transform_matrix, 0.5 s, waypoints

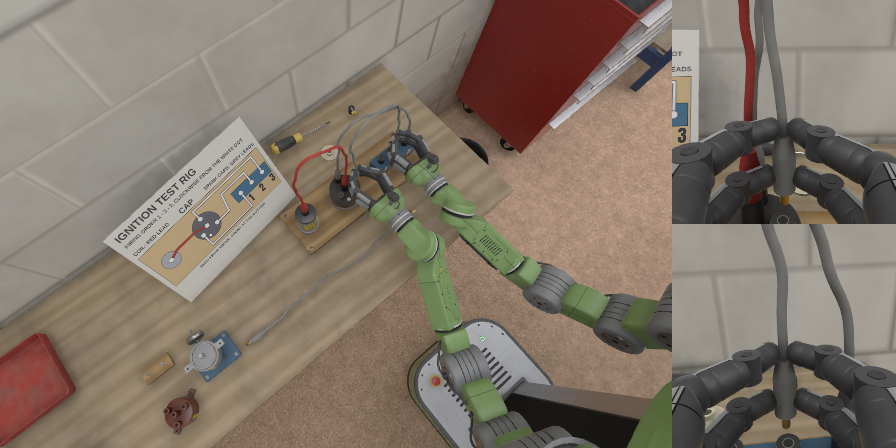R 780 -111 148, 100 -7 1, -7 -100 -2, 3, tips 18 -9 147, 18 9 146, -18 13 146, -18 -12 146. L 763 39 158, 100 2 1, 2 -100 -3, 2, tips 19 9 146, 18 -10 146, -18 -12 146, -18 13 145. Base. Camera 436 348 1099, 26 -18 -95, -62 -78 -2
right matrix: -0.013 -0.066 0.998 0.780 -0.022 -0.998 -0.067 -0.111 1.000 -0.023 0.011 0.148; gripper: 0.003; thumb: 0.018 -0.009 0.147; index: 0.018 0.009 0.146; middle: -0.018 0.013 0.146; ring: -0.018 -0.012 0.146
left matrix: -0.006 0.018 1.000 0.763 -0.034 -0.999 0.018 0.039 0.999 -0.033 0.006 0.158; gripper: 0.002; thumb: 0.019 0.009 0.146; index: 0.018 -0.010 0.146; middle: -0.018 -0.012 0.146; ring: -0.018 0.013 0.145
base: 0.000 0.000 0.000

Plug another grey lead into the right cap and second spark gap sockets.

right matrix: -0.013 -0.067 0.998 0.777 -0.022 -0.998 -0.067 -0.112 1.000 -0.022 0.011 0.140; gripper: 0.000; thumb: 0.018 0.022 0.127; index: 0.018 -0.031 0.117; middle: -0.018 -0.027 0.119; ring: -0.018 0.028 0.119
left matrix: -0.006 0.018 1.000 0.761 -0.034 -0.999 0.018 0.041 0.999 -0.034 0.006 0.150; gripper: 0.000; thumb: 0.019 -0.021 0.128; index: 0.018 0.030 0.117; middle: -0.018 0.028 0.118; ring: -0.018 -0.026 0.120
